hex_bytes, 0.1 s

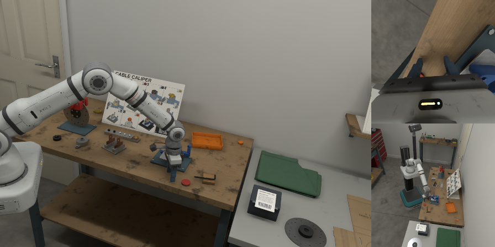R 21 835 1072, 0 100 1, -27 -1 96, 55. Base. Camera 852, 5 47 88, 99 -10 0

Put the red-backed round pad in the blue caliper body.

7FA7F47BB80080080080A800800800
